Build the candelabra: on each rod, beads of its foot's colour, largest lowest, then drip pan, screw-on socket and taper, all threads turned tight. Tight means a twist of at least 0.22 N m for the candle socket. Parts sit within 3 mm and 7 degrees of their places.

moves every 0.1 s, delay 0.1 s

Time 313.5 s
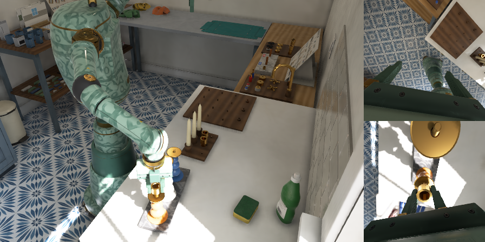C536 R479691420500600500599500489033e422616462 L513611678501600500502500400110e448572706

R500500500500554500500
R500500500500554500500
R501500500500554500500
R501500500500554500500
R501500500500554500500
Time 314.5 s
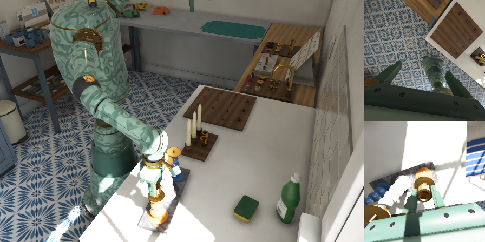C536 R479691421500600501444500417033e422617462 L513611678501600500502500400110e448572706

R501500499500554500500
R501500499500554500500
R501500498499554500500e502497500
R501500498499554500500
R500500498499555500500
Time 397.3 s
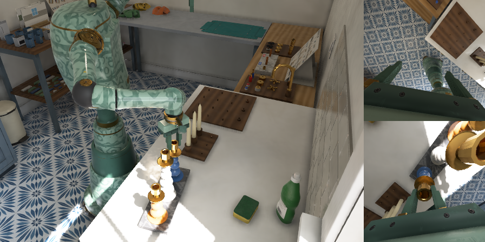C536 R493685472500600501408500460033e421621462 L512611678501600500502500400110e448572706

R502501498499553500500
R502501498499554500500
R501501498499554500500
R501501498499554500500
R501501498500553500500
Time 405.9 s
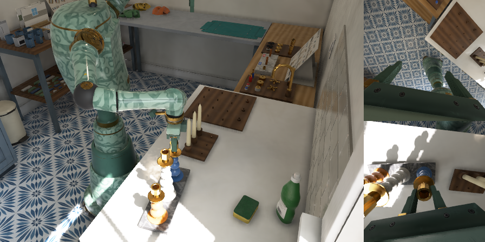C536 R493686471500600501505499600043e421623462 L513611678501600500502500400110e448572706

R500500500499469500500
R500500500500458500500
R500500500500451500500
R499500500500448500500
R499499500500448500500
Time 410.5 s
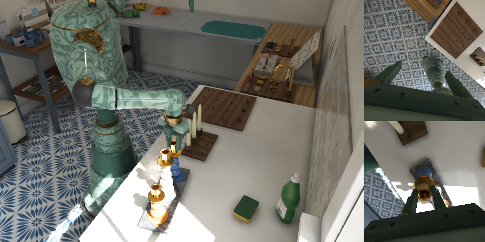C536 R492686471500600501571501429033e422619462 L512611678501600500502500400110e448572706

R503500501499554500500
R503500500499554500500
R503500500499554499500
R503500500499553499500
R503500499499553500500
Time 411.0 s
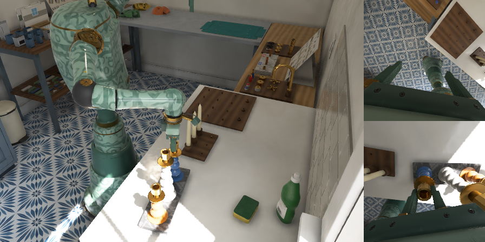C536 R492686471500600501476501403033e421620462 L512611678501600500502500400110e448572706

R504500499499553500500
R503500498499553500500
R503500498499553499500
R502500498499554499500
R502500497499554500500e501498500
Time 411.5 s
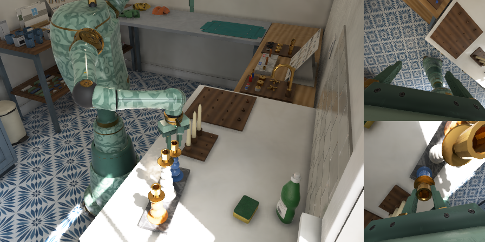C536 R493686472500600501405500469033e421621462 L512611678501600500502500400110e448572706

R502500497499554500500
R502500497499553500500
R501500497500553500500
R501499497500554500500
R500499497500554500500
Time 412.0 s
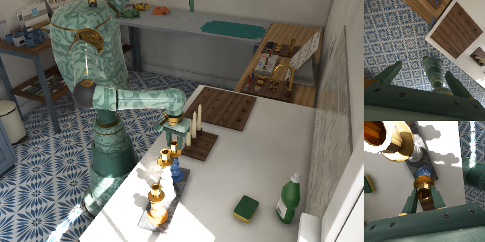C536 R493686472500600500424500565033e422621462 L513611678501600500502500400110e448572706

R500499497500554500500
R500499498500553500500
R499499498500546500500
R499499499500536500500
R499499499500520500500
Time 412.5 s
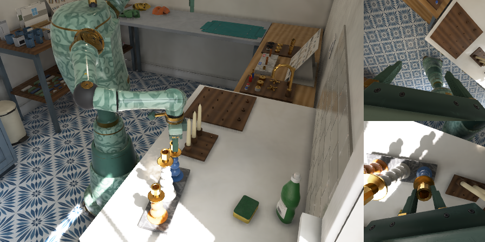C536 R494686471500600500502500600033e422622462 L513611678501600500502500400110e448572706

R499499500500507500500
hold
hold
R499499500500496500510
R499499500500490500500
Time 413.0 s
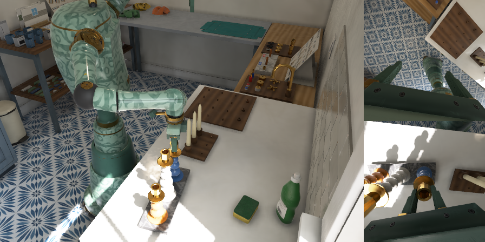C536 R494686471500600500507500600033e422623462 L513611678501600500502500400110e448572706

R499499500500480500500
R499500500500469500500
R500500500500458500500
R500500500500451500500
R500499500500448500500
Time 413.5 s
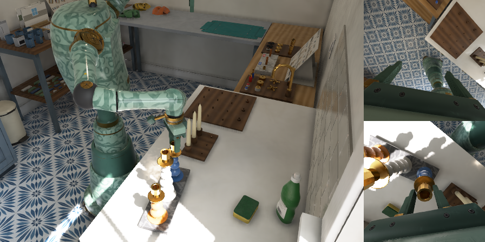C536 R493686471500600501445500584043e422622462 L513611678501600500502500400110e448572706

R500499500500448500500
R500500500500448500500
R499500500499447500500
R499500500499447500500
R500499500500447500500
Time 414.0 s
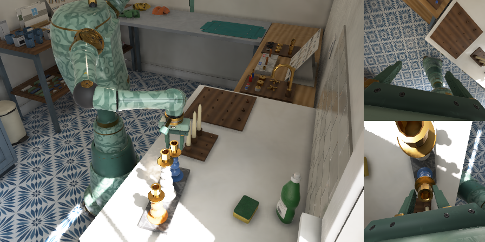C536 R493686471500600500400500499043e422621462 L513611678501600500502500400110e448572706

R500499500500447500500
R500500500500448500500
R499500499500448501500
R499499500500447500500
R500499500500447500500
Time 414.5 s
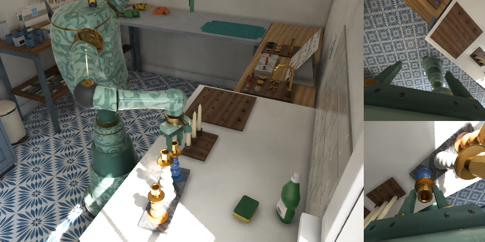C536 R493686471500600500448500415043e422621462 L513611678501600500502500400110e448572706

R500500500500447500500
R500500500500447500500
R500499500500447500500
R499499500500447500500
R499500500500448500500
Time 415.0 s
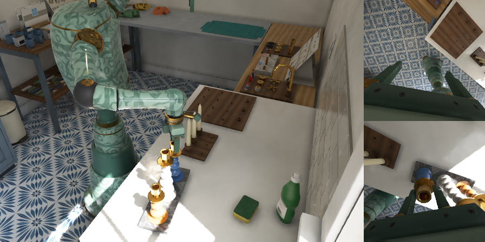C536 R493686471500600500544500410043e422620462 L513611678501600500502500400110e448572706

R500500500500447500500
R500500500500447501500
R500500500500448501500
R500499500500447500500
R499499500501447500500
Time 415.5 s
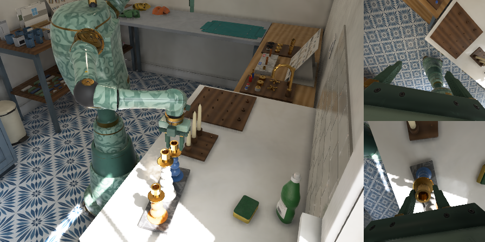C536 R494686471500600500599500489043e422620462 L513611678501600500502500400110e448572706

R499500500500447500500
R500500500500447500500
R500499500500449500500
R500499500500456500500e502496500
R499500500500465500483
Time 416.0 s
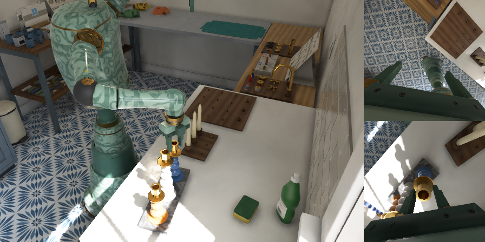C536 R494686471500600500566500575043e422619462 L513611678501600500502500400110e448572706

R499500500500479500500
R500500500500491500500
hold
R499500500500500500492
hold
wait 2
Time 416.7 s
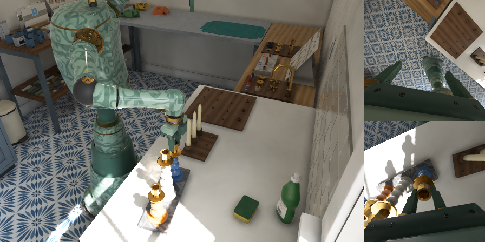C536 R494686471500600500550500587033e422618462 L513611678501600500502500400110e448572706

hold
R500500500500515500500
R500500500500531500500
R500500500500542500500
R500500501500549500500
R500500501500553500500
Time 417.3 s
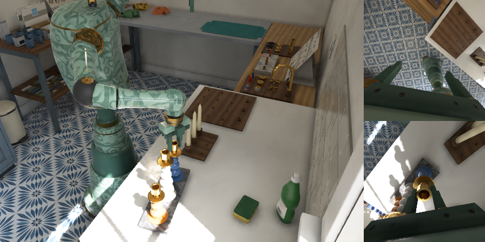C536 R493686471500600500590500543033e422619462 L513611678501600500502500400110e448572706

R500500501500553500500
R501500501500553500500
R501500502500554500500
R502500502500554500500
R503500501500553500500
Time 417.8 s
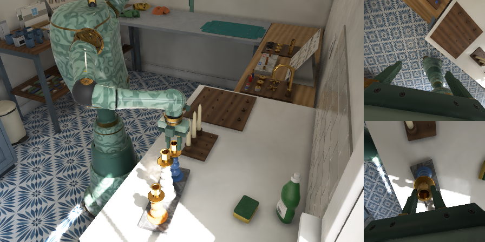C536 R493686471500600500584500445033e422619462 L512611678501600500502500400110e448572706

R503500501500553500500
R503500501500554499500
R503500501499554499500
R504500500499553499500
R504500500499553499500
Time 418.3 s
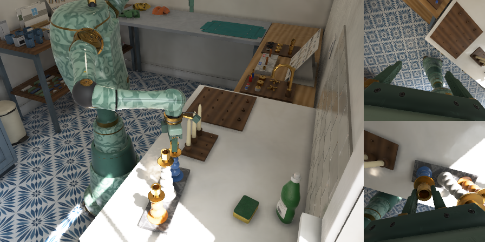C536 R492686471499600501498501400033e422620462 L512611678501600500502500400110e448572706

R504500499499554499500
R504500499499553499500
R504500498499553499500
R503500498499554499500e502499500
R503500498499554499500
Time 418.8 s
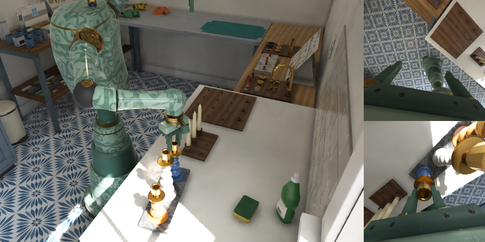C536 R493686472499600501414500449033e422621462 L512611678501600500502500400110e448572706

R503500497499554499500
R502500497499553500500
R502500497499554500500
R502500497499554500500
R501500497499553500500
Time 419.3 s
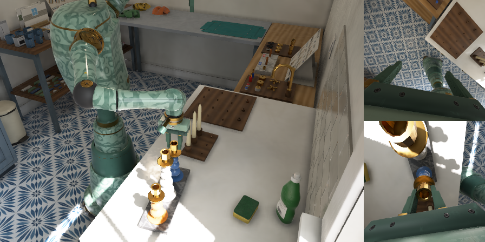C536 R493687472500600501412500547033e422622462 L513611678501600500502500400110e448572706

R501500497499554500500
R500500497499554500500
R500500498499552500500
R499500498499546500500
R499500499499536500500
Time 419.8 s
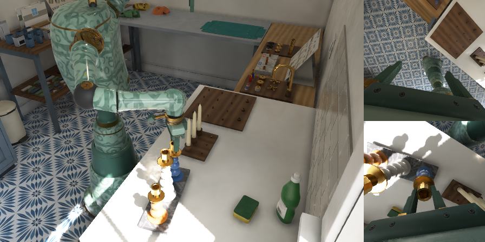C536 R494687471500600501489499599033e422623462 L513611678501600500502500400110e448572706

R499500499500521500500
hold
hold
hold
R499500500500496500510
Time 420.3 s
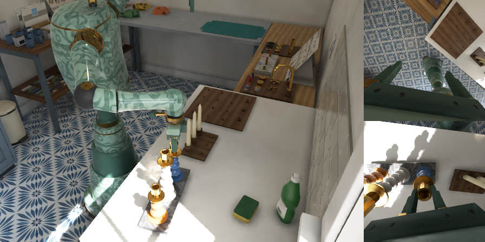C536 R494687471500600501508499600033e421623462 L513611678501600500502500400110e448572706

R499500500500490500500
R500499500500479500500
R500499500500469500500
R500500500499458501500
R499500500499450500500
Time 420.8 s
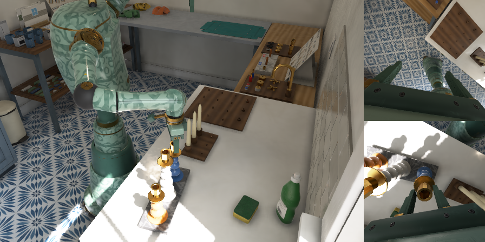C536 R493687471500600500461500592043e422623462 L513611678501600500502500400110e448572706

R500499500500447500500
R499499500500446501500
R500500500500446500500
R500500500500446500500
R500499500500447500500
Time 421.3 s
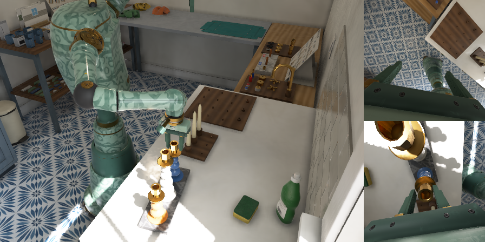C536 R494687471500600500401500515043e422622462 L513611678501600500502500400110e448572706

R499499500500446500500
R499500500500446500500
R500500500500446500500
R500500500500446500500
R500499500500447500500
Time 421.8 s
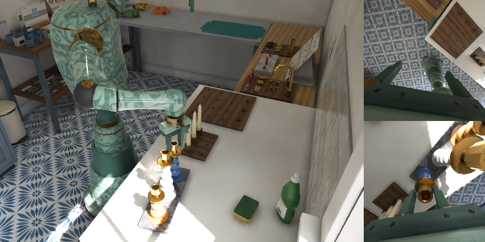C536 R494687471500600500436500423043e422621462 L513611678501600500502500400110e448572706

R499499500500447500500
R499500500500447500500
R500499500500454500500
R500499500500464500483
R500500500500478500500
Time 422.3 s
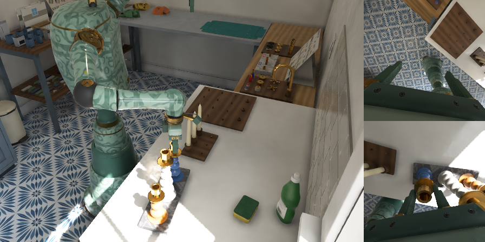C536 R494687471500600501519501402033e422621462 L513611678501600500502500400110e448572706

R500500499500491500500
hold
R500500499500500500492
hold
hold
R500500499500514500500e502498500
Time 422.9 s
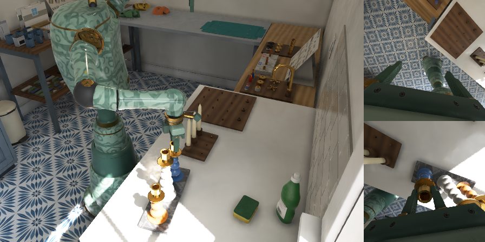C536 R494687471500600501527501404033e422621462 L513611678501600500502500400110e448572706

R500500498500529500500
R500500499500540500500
R500500499500546500500
R500500499500549500500
R500500500500550500500
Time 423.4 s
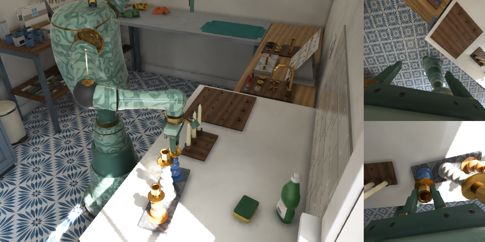C536 R494687471500600501455500411033e422620462 L513611678501600500502500400110e448572706

R500500500500550500500
R500500501500549500500
R500500501500550500500
R501500501500547500500
R501500502500536500500
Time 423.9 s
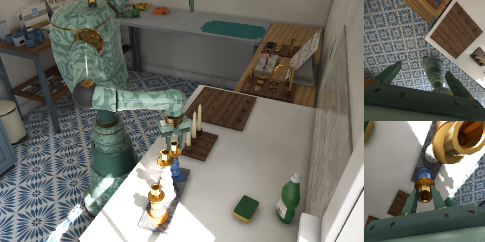C536 R493687471500600500401500484033e422621462 L512611678501600500502500400110e448572706

R501500502500523500500
R502500502500517500500
R502500502500516500500
R502500502500516500500
R501500501500496500500
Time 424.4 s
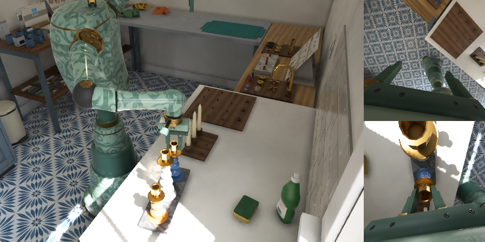C536 R493687471500600500402500521033e421622462 L512611678501600500502500400110e448572706

hold
R501500501
hold
hold
R501500501500505500500
R501500501500512500500
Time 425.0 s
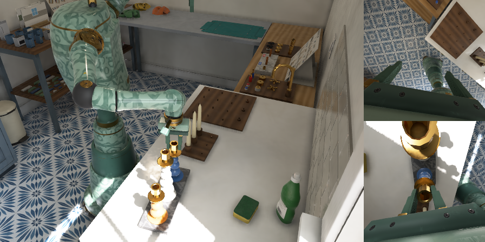C536 R493687471500600500401500515033e421621462 L513611678501600500502500400110e448572706

R501500501500518500500
R501500501500521500500
R501500501500522500500
R502500501500522500500
R502500501500520500500
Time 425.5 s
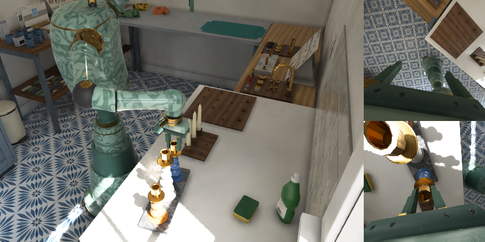C536 R493687471500600500414500551033e421622462 L512611678501600500502500400110e448572706

R502500500500516500500
R502500500500510500500
hold
hold
R502500500500506500500
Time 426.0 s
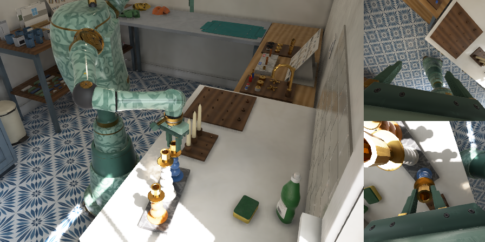C536 R493687471500600500423499564033e421622462 L512611678501600500502500400110e448572706

R502500500500511500500
R502500500500513500500
R502500499500513500500
R502500499500509500500
hold
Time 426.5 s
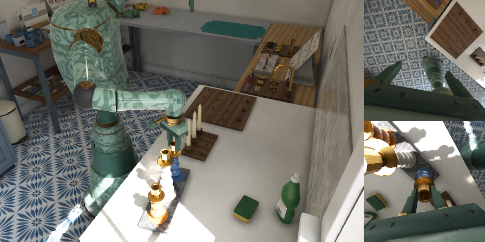C536 R493687471499600501436499577033e421622462 L512611678501600500502500400110e448572706

hold
R501500500500500500500
hold
hold
hold
R500500500
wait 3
R500500500500500500513
hold
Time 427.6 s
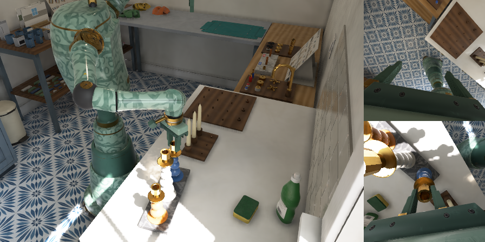C536 R493687471499600501436499577033e421622462 L513611678501600500502500400110e448572706

hold
hold
hold
hold
R500489499500501499500
R501479500500501499488
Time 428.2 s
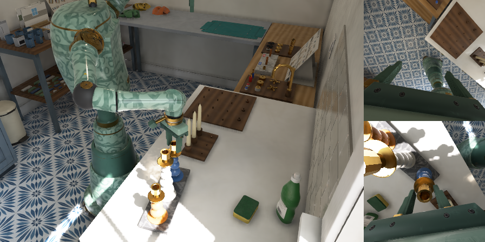C536 R493685471500600501437500577046e421622462 L513611678501600500502500400110e448572706

R500476505499495501500
R499480512498486502500
R499492517496473503500
R499505520495462504500
R500511523494457503500
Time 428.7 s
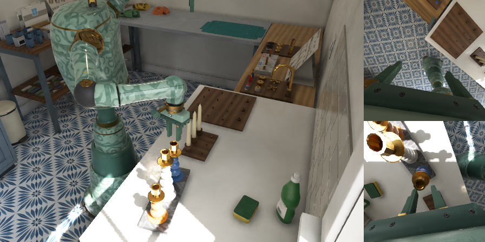C536 R493679478497600495412500548034e424621462 L513611678501600500502500400110e448572706

R500513526494456502500
R500514527493457501500
R501514527493457500500
R502513527493456499500
R502513527494457498500
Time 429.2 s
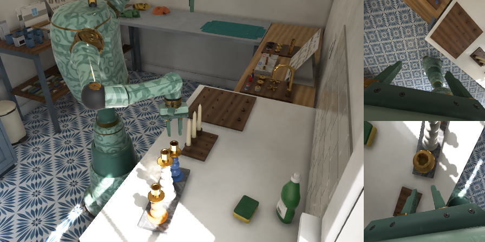C536 R493686492507598482406500467034e428625464 L513611678501600500502500400110e448572706

R502513528494457497500
R502513529495457496500
R502513529496457495500
R502513529497457494500
R502512526498462494500
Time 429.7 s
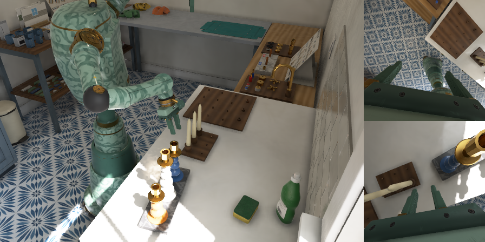C536 R495694508529595487460500408034e427628465 L513611678501600500502500400110e448572706

R501509523499468495500
R500506516500478496500
R500504510501486498500
R500502505500493499500
hold
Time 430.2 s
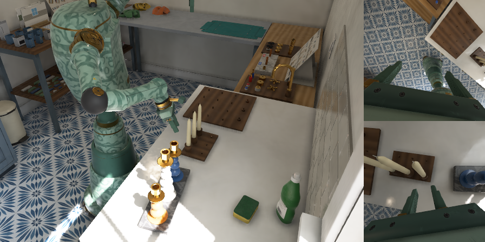C536 R495697516538593499498500400034e426629465 L513611678501600500502500400110e448572706

hold
hold
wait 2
R501499500
hold
hold
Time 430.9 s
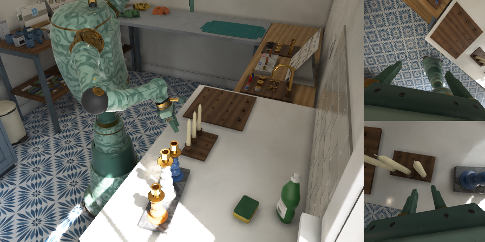C536 R495697516538593499498499400034e426629465 L513611678501600500502500400110e448572706

hold
R509503499
R520507498e512504505
R526507498
R526505498
R521503499
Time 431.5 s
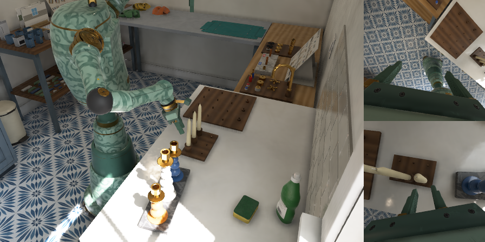C536 R504700515537593499498500400034e432632468 L513611678501600500502500400110e448572706

R515501500
R507500500
hold
hold
R499499499501499500478
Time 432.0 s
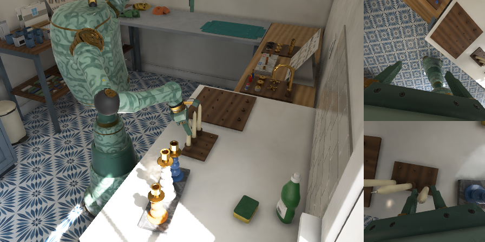C536 R510700515538593499498500400034e435633469 L513611678501600500502500400110e448572706

hold
R500500500500500500500
hold
hold
hold
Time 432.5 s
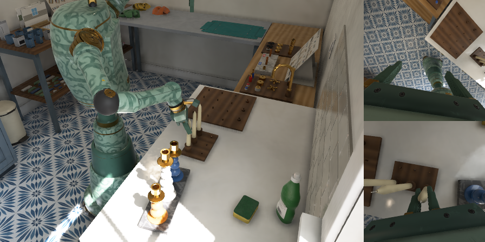C536 R510700515537593499498500400016e435633469 L513611678501600500502500400110e448572706

R499490500
R499478499
R498465497
R496458493500501500500
R489461484499505500500
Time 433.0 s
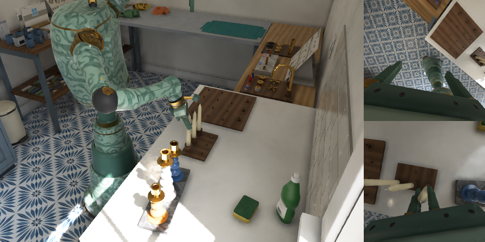C536 R509689514538593500498500400016e433628467 L513611678501600500502500400110e448572706

R482468475500510500500
R477473467500513500500
R474476461500513500500
R473477460500513500500
R472478460500514501500
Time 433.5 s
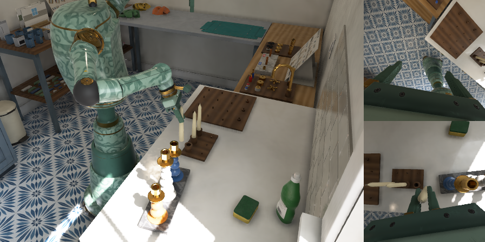C536 R498673497537592492478500402016e416615460 L513611678501600500502500400110e448572706

R473478460500514501500
R473478460499514500500
R473477460499513500500e462481501
R473478460500514500500
R475480459500516500500
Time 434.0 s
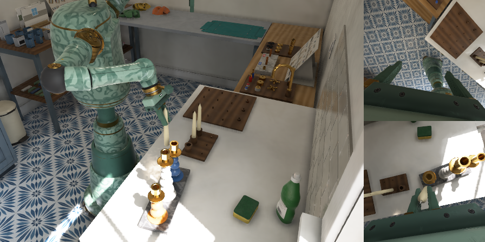C536 R483661475534593483453500411016e395603460 L513611678501600500502500400110e448572706

R479483457500516501500
R484486454500515501500
R488490452499514500500
R493495450499513500500
R497499448499513500500e505505498
